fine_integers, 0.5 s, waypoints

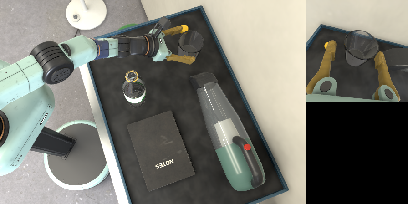R 372 486 1031, 64 62 -46, 69 -72 0, 100. Camera 449 81 1750, -11 25 -96, 90 43 1
37183,48611,103116,-22196,-8910,-13547,10000

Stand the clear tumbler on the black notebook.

37200,48672,103083,-22199,-8912,-13547,3362
